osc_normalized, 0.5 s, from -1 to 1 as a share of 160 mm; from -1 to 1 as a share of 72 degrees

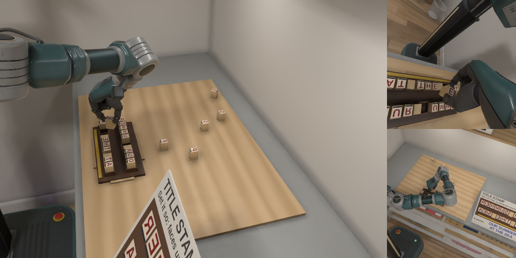R 397 -213 115, 9 15 -99, -88 47 -1, 7, tips 15 32 124, 15 64 125, 6 45 63, -10 42 56, -22 42 51. Base. Camera 390 -1030 643, 23 78 -58, 96 -27 1

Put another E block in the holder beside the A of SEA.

[-0.132, 0.384, -0.181, 0.002, 0.005, 0.358, 1.00, 0.000, 0.000, 0.000, 0.000, 0.000, 0.000, 0.000, 0.000, 0.000, 0.000, 0.000, 0.000, 0.000, 0.000, 0.000, 0.000, 0.000, 0.000]
